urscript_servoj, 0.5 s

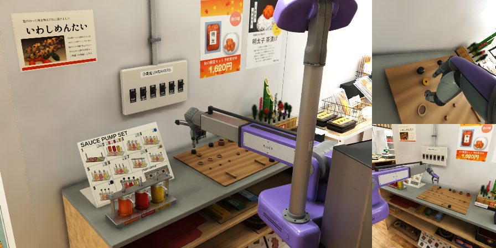R joints -17 88 230 -33 -70 65, 822 152 105, 0 0 -100, 76 -65 0, 21, tips 15 20 122, 15 75 123, 6 36 87, -8 31 78, -18 32 71. Torso joints 630. Base. Camera -859 899 925, 86 -35 -36, -38 -92 0
servoj([-0.3012, 1.5386, 0.230, -0.5688, -1.2173, 1.1261])
rq_move(198)
set_thumb([0.015, 0.020, 0.122])
set_index([0.015, 0.075, 0.123])
set_middle([0.006, 0.036, 0.087])
set_ring([-0.008, 0.031, 0.078])
set_little([-0.018, 0.032, 0.071])
set_torso([0.630])
set_base([0.000, 0.000, 0.0000])

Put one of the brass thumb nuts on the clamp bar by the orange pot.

servoj([-0.2657, 1.4908, 0.256, -0.6061, -1.2231, 1.2206])
set_index([0.014, 0.075, 0.123])
set_ring([-0.009, 0.032, 0.078])
set_base([0.000, 0.000, 0.0001])
